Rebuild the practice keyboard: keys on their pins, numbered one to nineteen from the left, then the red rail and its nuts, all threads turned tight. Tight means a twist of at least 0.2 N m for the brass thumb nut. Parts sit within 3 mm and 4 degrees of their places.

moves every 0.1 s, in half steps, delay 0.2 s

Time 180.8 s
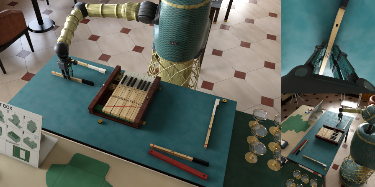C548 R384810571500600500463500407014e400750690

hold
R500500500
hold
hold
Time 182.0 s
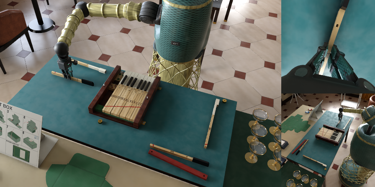C548 R383810572500600500463500407012e400751690

R506450496500498500500
R519424489500490500500
R538412477500480500500
R563418458500466500500
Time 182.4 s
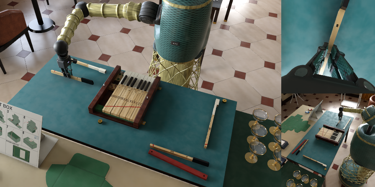C548 R383805571500600500464500407012e400750690

R584434446500454502500
R598452439500446502500
R603468435498444500500
R605482433498444500500
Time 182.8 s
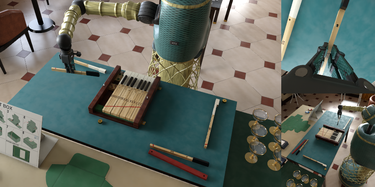C548 R395789564499600499487499401012e397739683

R603490433498442500500
R601496435498442500500
R599500435498442500500
R595502436498444500500
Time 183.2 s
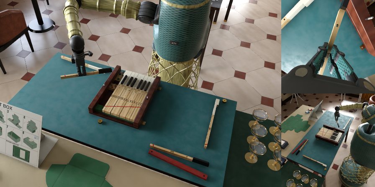C548 R419784548498600498534499406012e394712662

R593504436498444500500
R588506438496442500500
R588506440498444500500
R588506442498448500500e525458403
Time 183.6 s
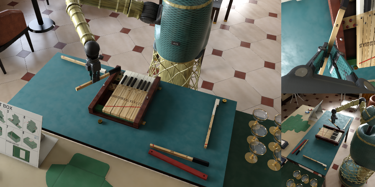C548 R439784536497600497566500425012e396699646

R582512447498454500500e522474413
R557526464498468500500
R527534482498482500500
R509526493
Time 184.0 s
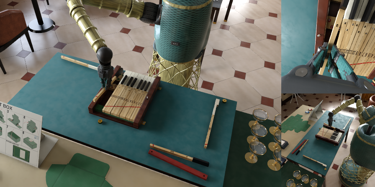C548 R457786524498600496590500456012e402689625

hold
R502498500
hold
hold
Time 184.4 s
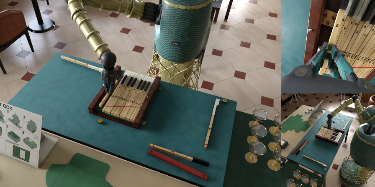C548 R460791522498600495593500463012e403688620

hold
hold
R502498500
hold
R502498498
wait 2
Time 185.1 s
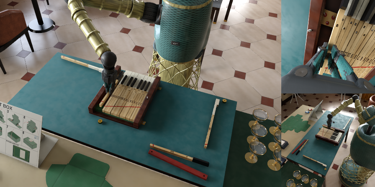C548 R461791522498600494593500463012e403688620

R502502502
R502508504
R502512502
R502514500
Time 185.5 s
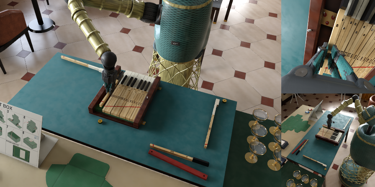C548 R461791522498600494593500463012e403688619

R502514500
R500514500
hold
hold
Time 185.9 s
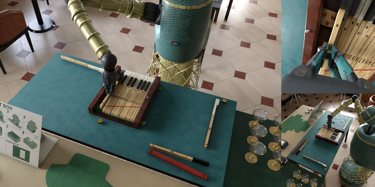C548 R461795522498600495593500463012e403689618

hold
hold
hold
R502498500
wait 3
R502508500
R502514500500498500510e496510498
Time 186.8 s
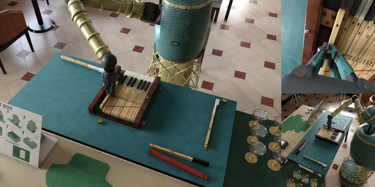C548 R461795522498600494593500463012e403689618

R502510500500498500507
hold
hold
R500496500500502500507
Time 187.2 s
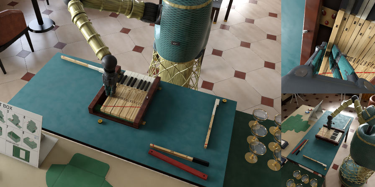C548 R461797522498600494593500464021e403691618

R498478506
R491456513500506500500
R475448538500520500500e485504567
R457452565502534498500
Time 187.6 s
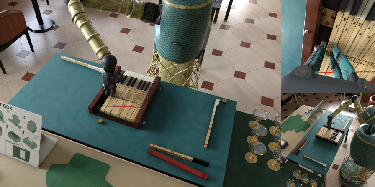C548 R460794523498600495593499462026e402689621

R440464588502544496500
R433478596502548498500e471570636
R435488594502548498500e477588633
R440494588502546498500e485600625
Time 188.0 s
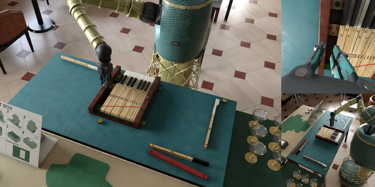C548 R450784537499600495579498439026e396699647

R444498582502544500500
R447500579504542500500
R449500575504540498500
R447502579504542498500e520632588
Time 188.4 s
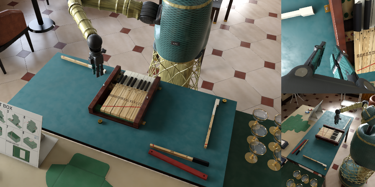C548 R437783556499600495555497416026e394723673

R442502586504544500500e530616588
R435502594504548500500
R433502598504552500500
R433502598504550500500
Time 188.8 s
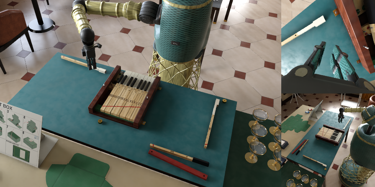C548 R424783573500600497526497403026e401751693

R433510596504550500500
R438516590504548500500
R440522586504546500500e555564552
R447536579504540502500e555558548
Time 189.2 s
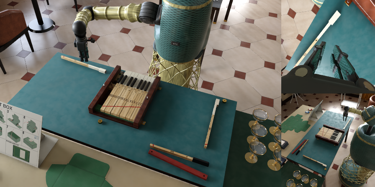C548 R411784592501600498493498400026e410768705

R453552569504536502500e553548548
R467558548504526500500e537516545
R482558525502514500500e519474543
R493542510e508464533
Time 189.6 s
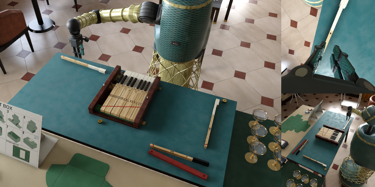C548 R399792609500600499463499407026e422781717

R500518504e503480514
R502500500
hold
hold
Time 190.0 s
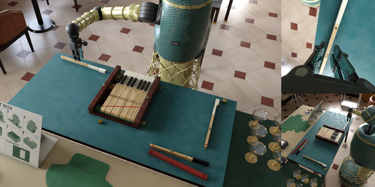C548 R396801612501600500457500410026e424776723

R494512502e500488506
R486528501502502502500e495470512
R484536501e495458518
R490538499e495456516
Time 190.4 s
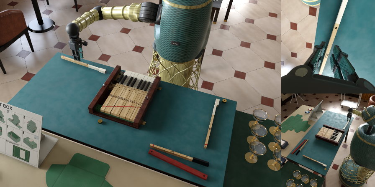C548 R395802612500600500457500410026e424773725

R498528500e497468512
hold
hold
R500498500500500500474
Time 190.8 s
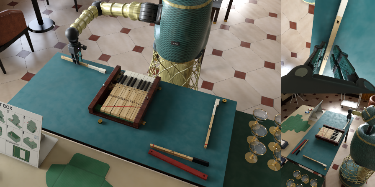C548 R393809612500600501457501410026e423767726

hold
hold
hold
hold
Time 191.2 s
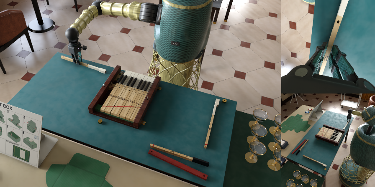C548 R393809612500600501457500410012e423767727

hold
R502474498
R504446496e490474499
R513420485500492500500e477452488
R524408470500484500500e467442480
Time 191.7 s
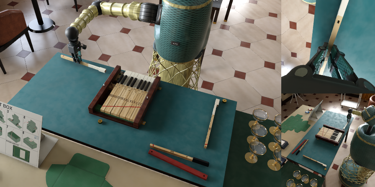C548 R393806612499600500457500410012e423766726

R540418449500474500500e458438465
R551436435500466500500e455452453
R559452422500458500500
R568464412498452500500
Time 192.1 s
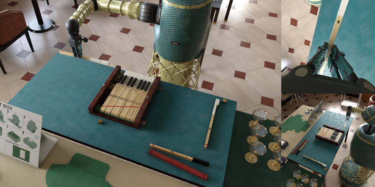C548 R400787602499600500474499403012e414752719

R573478405498448500500
R575490401498446500500
R573496401498448500500
R573498401498448500500
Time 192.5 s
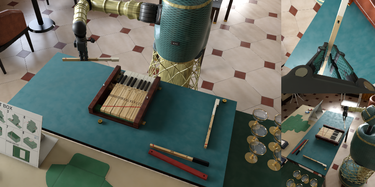C548 R416782582498600499512499401012e403743700

R573498401496446500500
R573500403496446500500
R573498403498446502500
R571500405498448502500
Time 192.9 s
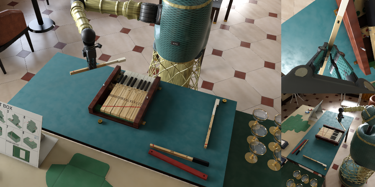C548 R430782564498600497546498411012e396734682

R571502407498450502500
R568504408498452502500
R564508412498454502500
R560514418498456500500
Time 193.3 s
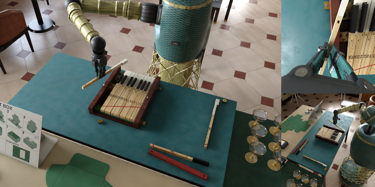C548 R446782543498600496576499435012e393721655

R549520435498466500500
R533526456498476502500
R518522477496486500500
hold
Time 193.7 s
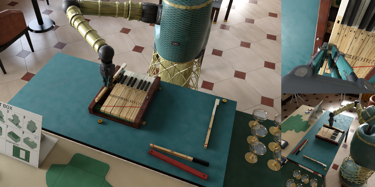C548 R458786528498600495591500460012e395713632

hold
hold
R500500498
R498506498
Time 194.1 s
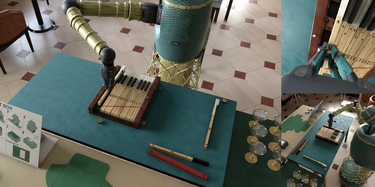C548 R459788526498600494593499463012e395713629

R498512500502500502500
R498518502
R500522500
R502520500
